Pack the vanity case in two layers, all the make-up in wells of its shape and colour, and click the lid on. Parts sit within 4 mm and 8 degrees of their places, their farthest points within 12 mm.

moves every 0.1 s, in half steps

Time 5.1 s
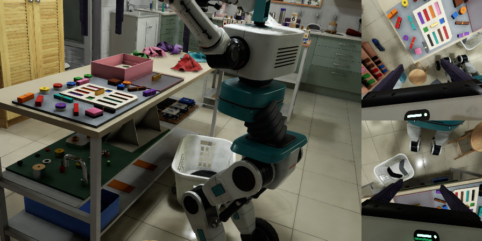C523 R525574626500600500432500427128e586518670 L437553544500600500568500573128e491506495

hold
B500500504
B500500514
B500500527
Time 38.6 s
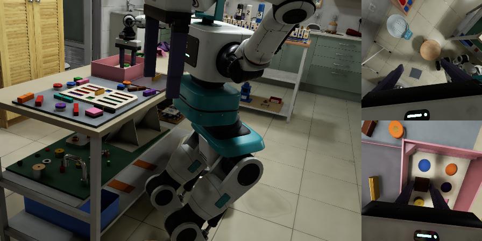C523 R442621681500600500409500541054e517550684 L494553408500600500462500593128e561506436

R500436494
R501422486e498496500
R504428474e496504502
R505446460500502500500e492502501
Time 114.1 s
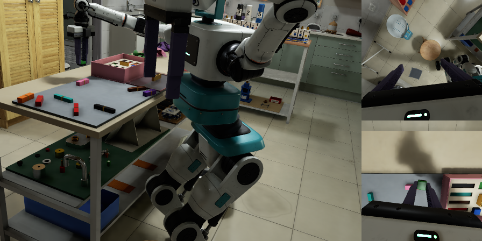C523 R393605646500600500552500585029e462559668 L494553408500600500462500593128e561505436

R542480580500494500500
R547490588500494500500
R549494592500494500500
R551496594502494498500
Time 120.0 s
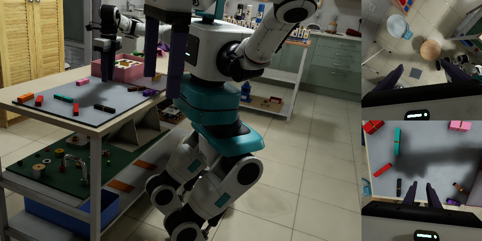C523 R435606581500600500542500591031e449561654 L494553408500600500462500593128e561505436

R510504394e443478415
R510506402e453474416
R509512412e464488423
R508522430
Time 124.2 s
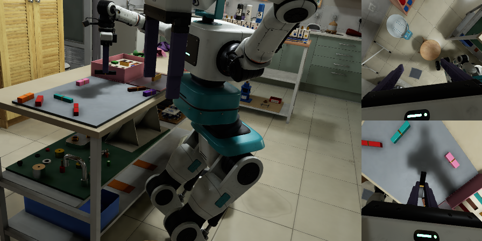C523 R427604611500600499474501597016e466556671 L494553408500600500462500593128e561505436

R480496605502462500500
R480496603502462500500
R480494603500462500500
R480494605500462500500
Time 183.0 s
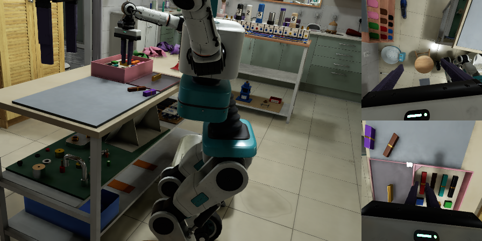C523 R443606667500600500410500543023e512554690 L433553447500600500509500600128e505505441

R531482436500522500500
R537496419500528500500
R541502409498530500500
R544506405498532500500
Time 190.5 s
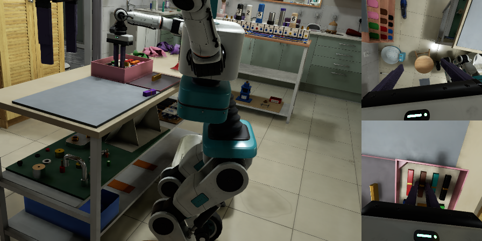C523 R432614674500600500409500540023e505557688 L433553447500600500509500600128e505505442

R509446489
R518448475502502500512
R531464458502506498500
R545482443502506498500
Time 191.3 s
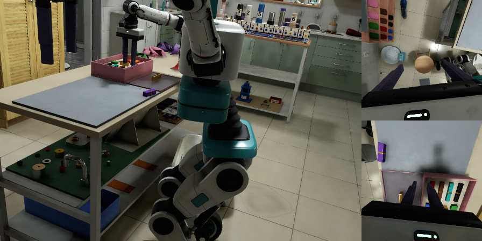C523 R449604652501600504412499548035e510554689 L433552447500600500509500600128e505505442

R565506415502508496500
R565506413500508496500
R565504413500508496500
R563506415502508496500
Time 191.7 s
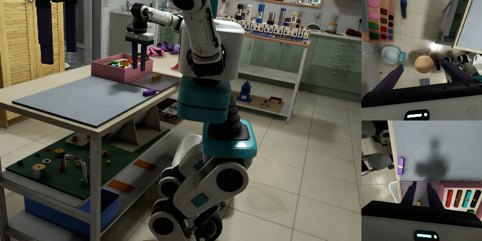C523 R464605634503600507415499553035e506553688 L433552447500600500509500600128e505505442

R558510422502508496500
R552516432500508496500e460494479
R540526445500506496500e464496479
R529534458500504498500
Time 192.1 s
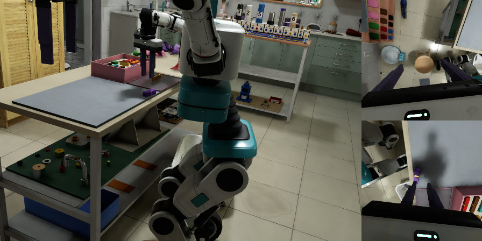C523 R475608619505599509418499558035e497552683 L433553447500600500508500600128e505505442

R520540474
R511542487
R504534494
R500522498
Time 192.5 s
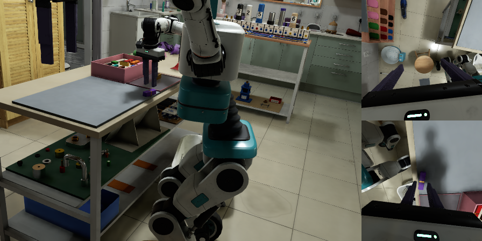C523 R478617616506599509419499558035e494556682 L433552447500600500509500600128e505506442

R500512500
R500506500
hold
hold
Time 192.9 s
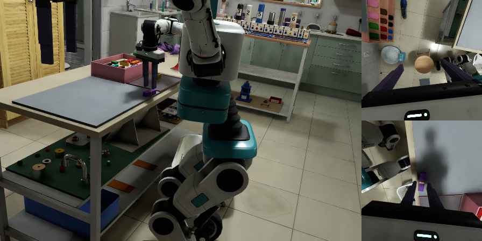C523 R478618615506599508419500558035e494556682 L433552447500600500509500600128e505506442

R498518500
R498532500
R500532500
R500524500
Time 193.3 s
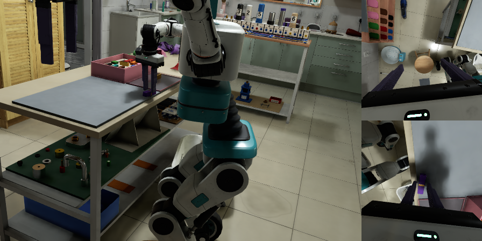C523 R477624615506599508419500558035e494559682 L433553447500600500509500600128e505506442

hold
hold
R500500500
R500500500500500500482
hold
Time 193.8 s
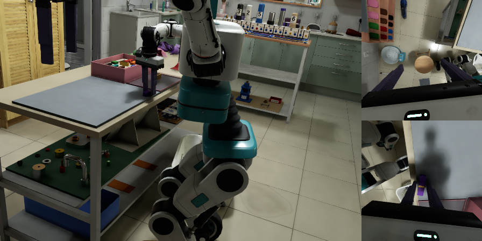C523 R477625615506599508419500558035e495560682 L433553447500600500509500600128e505506442

hold
hold
hold
hold
R500478500500500500496
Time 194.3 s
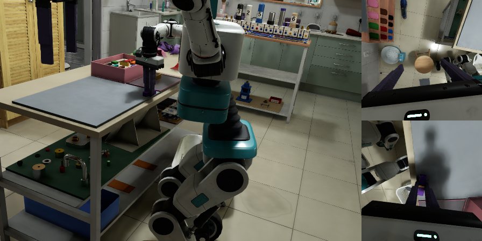C523 R477625615506599508419500558021e495560682 L433553447500600500509500600128e505506442

R500454502
R497432508
R493418515
R485424531
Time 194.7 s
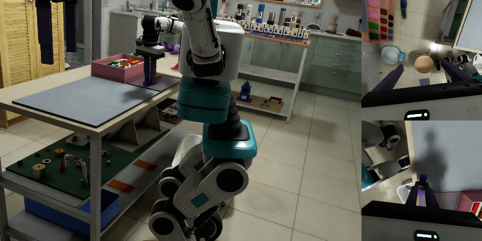C523 R477611617505600508419500558021e496554683 L433553447500600500509500600128e505506442

R478440546500498498500
R471462566500496498500
R464482579502494500500e552498526
R459492589502494500500e550500522
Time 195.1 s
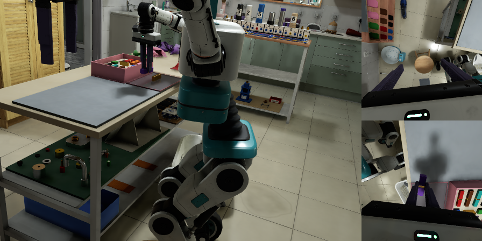C523 R471602631506600508417501556021e505552687 L433552447500600500509500600128e505505442

R456496595502494500500
R456500597
R454500597502494502500
R454498597502494502500
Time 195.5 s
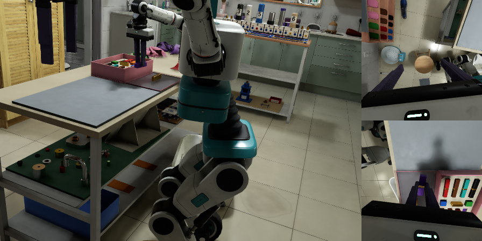C523 R461601652506599508415501553021e514553691 L433553447500600500509500600128e505505442

R456498597502494502500
R456498597502494500500
R454498597502494500500
R452498597502494502500
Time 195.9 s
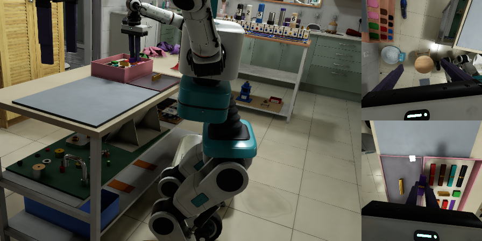C523 R452601673506599508413502549021e516554691 L433552447500600500509500600128e505505442

R452498597504494502500
R454498597504494502500
R454498595502494502500e471488490
R454498595502494502500
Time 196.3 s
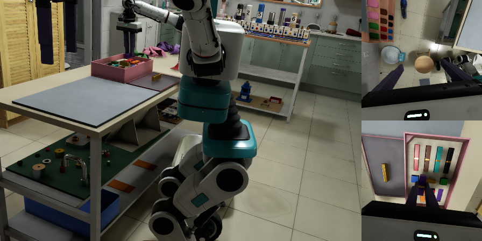C523 R442600694505600508411501545021e511553690 L433553447500600500509500600128e505505442

R453498593504494502500
R455500585
R460504575504496500500
R469514558504496500500
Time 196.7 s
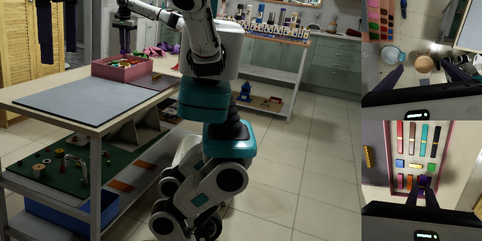C523 R433601713505600508409501542021e500550685 L433552447500600500509500600128e505505442

R477526542504496502500
R484536527
R491538515
R496532506
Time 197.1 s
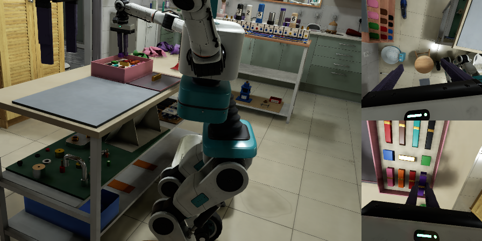C523 R430608719504599510409500541021e495552682 L433552447500600500509500600128e505505442

R498520502
R500510500
R498506498
hold
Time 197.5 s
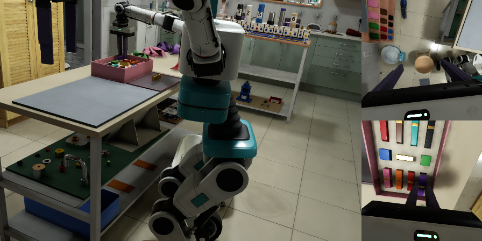C523 R430611720504599510409500541021e495553682 L433552447500600500509500600128e505505442

R500500500
hold
hold
R500506500
R500514500
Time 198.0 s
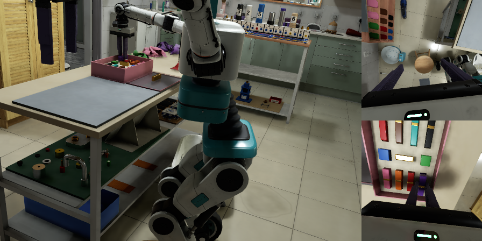C523 R430612720504599510409500541021e495554682 L433553447500600500509500600128e505505442

R500518500
R500516500
R500512500
R500508500500498500510
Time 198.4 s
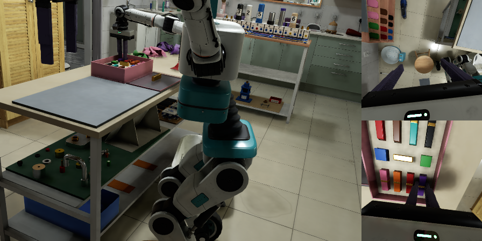C523 R430615720504599510409500541021e496555683 L433552447500600500509500600128e505505442

R500506500500498500507
hold
hold
hold
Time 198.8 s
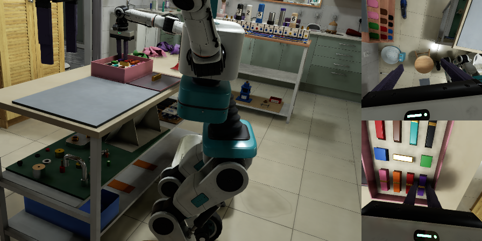C523 R430616720504599510408500540028e496555683 L433553447500600500509500600128e505505442

hold
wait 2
R500476498
R502454496
R511444487498500500500
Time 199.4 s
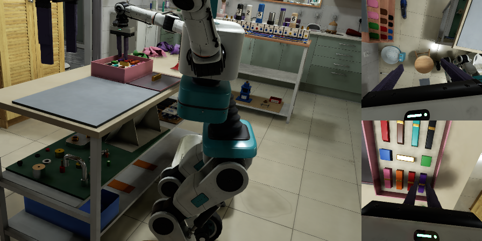C523 R430609719504599510408500540028e496553683 L433553447500600500509500600128e505505442

R526450478498500500505
R543466461498500502500
R560484447496500502500
R575496436494500500500
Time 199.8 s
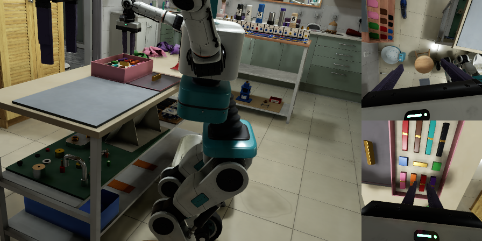C523 R441603709503600508408499540033e509553689 L433552447500600500509500600128e505505442

R582504428494502500500
R584506424494502502500
R584504424492500501500
R584504424492500499500
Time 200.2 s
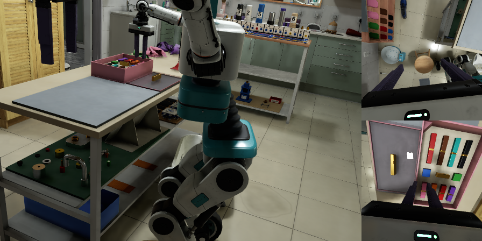C523 R459603694501600505408499540033e529555694 L433552447500600500509500600128e505505442

R582504424492500499500
R580506428494500502500
R573512434494500502500
R561520445494500500500
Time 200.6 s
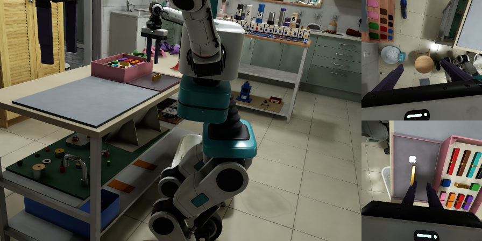C523 R476605679500600503408499540033e546555694 L433552447500600500509500600128e505505442

R546530457494500500500e543506495
R530538472e530506496
R515542485e520504498
R507534493
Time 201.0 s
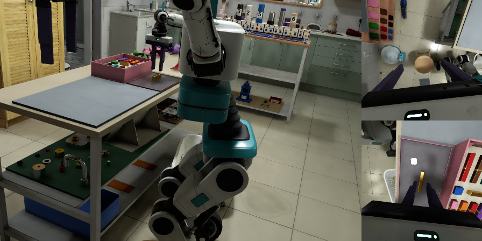C523 R482614673500600501408500540033e554556692 L433552447500600500509500600128e505505442

R502524496
R500514500
R500508500
hold
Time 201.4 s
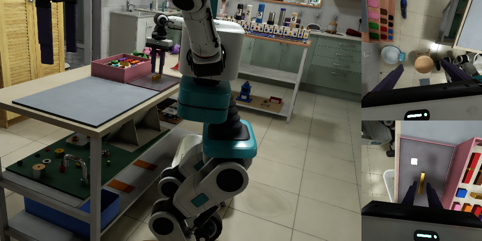C523 R482616673500600500408500540033e554556692 L433552447500600500509500600128e505505442

hold
hold
R500514502
R502526502
R502532500
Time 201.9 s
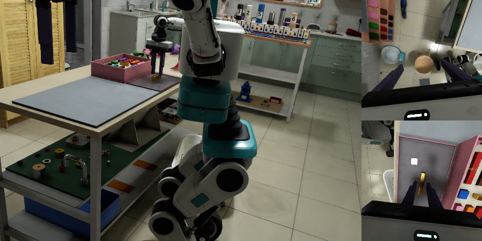C523 R482619673500600500408500540033e555555692 L433553447500600500509500600128e505505442

R500532500
R500524500
R500516500
hold
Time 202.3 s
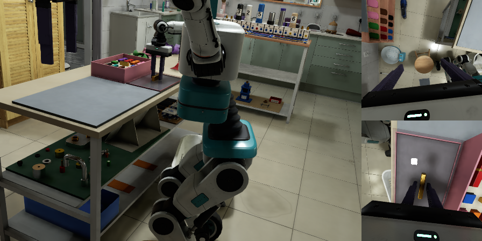C523 R482625673500600500408500540033e555555692 L433552447500600500509500600128e505505442

hold
hold
R498500500500500500476
hold
R500500500
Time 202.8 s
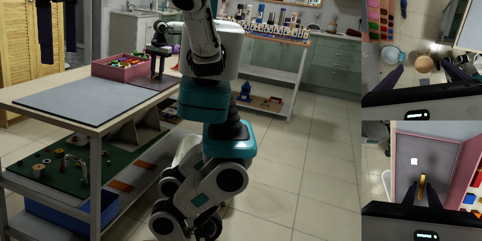C523 R482625673500600500408500540026e555555692 L433553447500600500509500600128e505505442

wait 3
R500500500500500500493
hold
hold
R500478500
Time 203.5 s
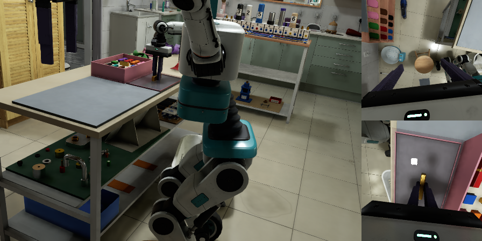C523 R482624673500600500408500540015e555555692 L433553447500600500509500600128e505505442

R500452500
R500430500
R500416500
R498420500
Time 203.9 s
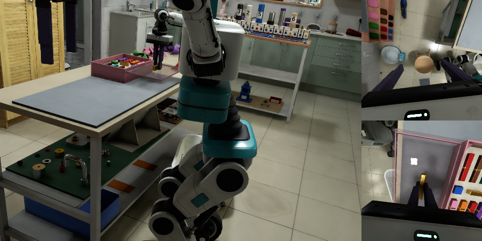C523 R482609673500600500408500540015e554555692 L433552447500600500509500600128e505505442

R492436501
R473454510
R452468518
R428482526
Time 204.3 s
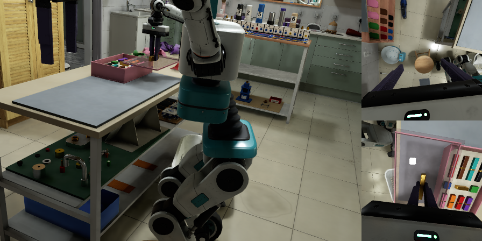C523 R475599676500600500408500540015e546555694 L433552447500600500509500600128e505505442

R411490533
R403496538
R403498538e414492493 Le498500500
R409498535
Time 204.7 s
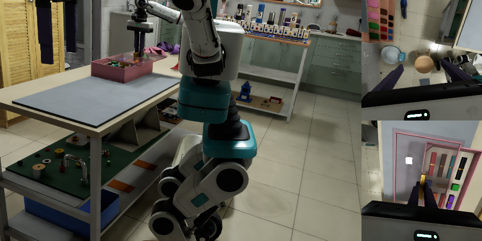C523 R454599684501600499408501540015e526554693 L433552447500600500509500600128e505505442

R421498530
R440504523
R454506518
R473508512
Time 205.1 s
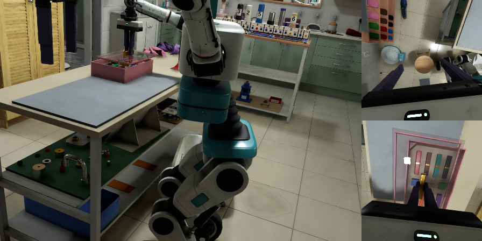C523 R441600689500600500408501540015e514553691 L433552447500600500509500600128e505505442

R490510505
R498508502
hold
R500500500
hold
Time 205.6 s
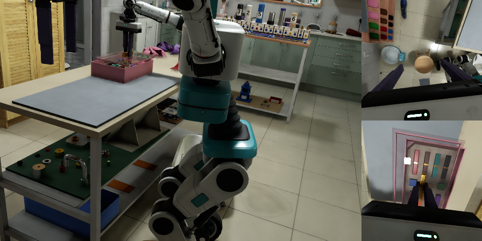C523 R441601689500600500408500540015e513554691 L433552447500600500509500600128e505505442

hold
hold
R492500505496500498500
R483502513494500496500
R481502515494500496500
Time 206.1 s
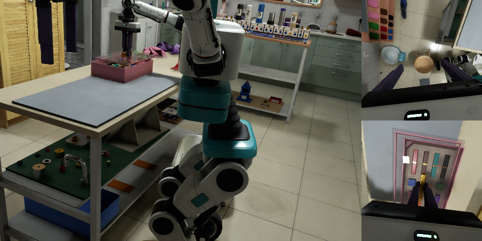C523 R439602690502600497408503540015e510553690 L433552447500600500509500600128e505505442

R483502513496500498500
R485500509496500498500
R489500507
R493504507
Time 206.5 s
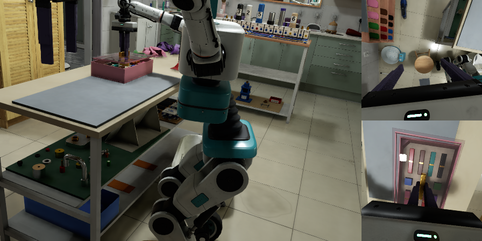C523 R436602693504600494409506540015e505553688 L433553447500600500509500600128e505505442

R497506508
R498508506
R498508506502500502500
R500510504504500502500
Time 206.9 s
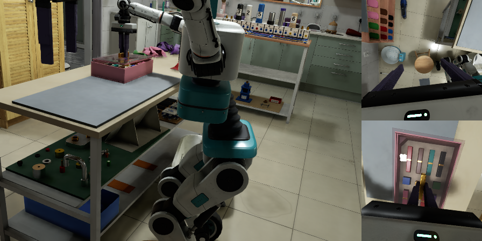C523 R435604694503600495408505540015e505554688 L433553447500600500509500600128e505505442

R500510500506500504500
R500508498506500504500
R502506498506500502500
R502506498
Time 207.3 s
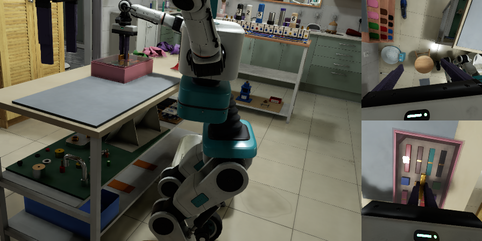C523 R435607694501600500408501540015e508555689 L433552447500600500509500600128e505505442

R500504498502500502500
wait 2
R500500500500500500500
hold
R500502500
R500506500
R500510500
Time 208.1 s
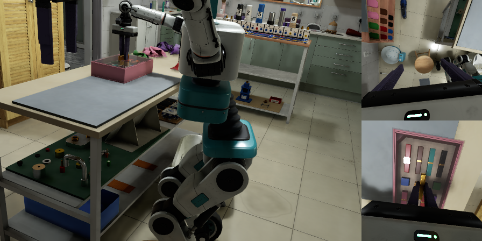C523 R435607694500600500408500540015e509555689 L433553447500600500509500600128e505505442

R500516500
R500522500
R500526500
R500528500
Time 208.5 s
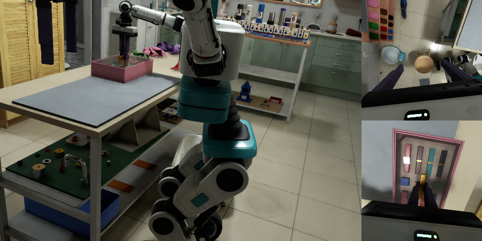C523 R435607694500600500408500540015e509555689 L433553446500600500509500600128e505505442

hold
R500530500
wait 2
R500520498
R500512498
R500504498
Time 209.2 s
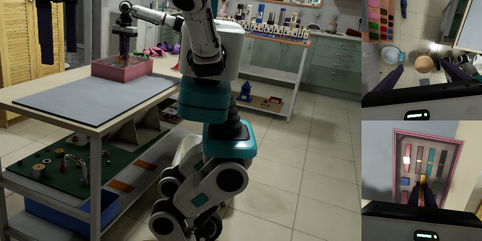C523 R435607694500600500408500540015e509555689 L433553447500600500509500600128e505506442

R500498498
R500494498
R500492498
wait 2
R500496498500500500520
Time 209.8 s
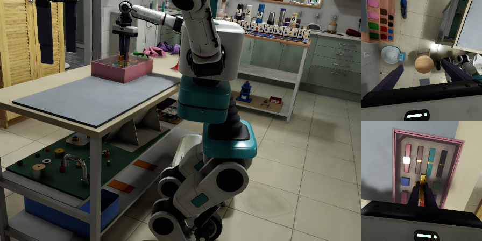C523 R435607694500600500408500540015e509555689 L433552447500600500509500600128e505505442

R500498498
hold
hold
hold
hold
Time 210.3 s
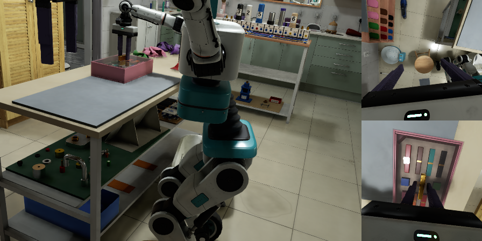C523 R435607694500600500408500540035e509555689 L433552447500600500509500600128e505505442

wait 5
R500502502
hold
hold
hold
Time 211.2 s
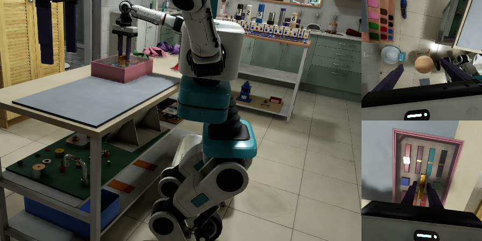C523 R435607694500600500408500540035e509555689 L433552447500600500509500600128e505505442

R500478498
R502454498500500500540
R504428498500500500540
R506410494500500500540
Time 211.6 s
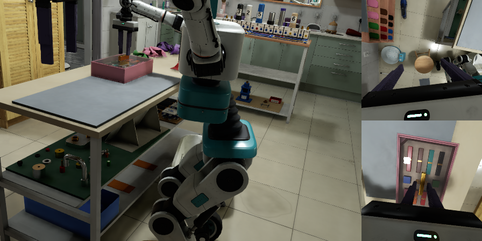C523 R436598694500600500409500540041e508552689 L433552447500600500509500600128e505505442

R515404487500500500540e494462494
R528406480500500498540e506452496
R538414471500500498540e524442500
R545428465500500500540e538440503
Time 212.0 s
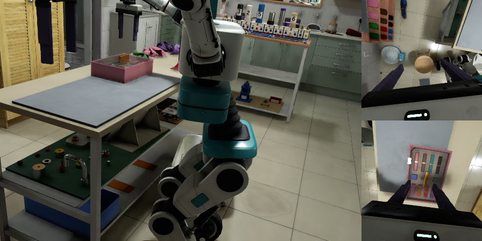C523 R441578689500600500408500540075e509542688 L433552447500600500509500600128e505505442

R547446466500500500540e542452503
R541460469500500500536e536466503
R530474476e526474500
R521486484498500498500e516484499
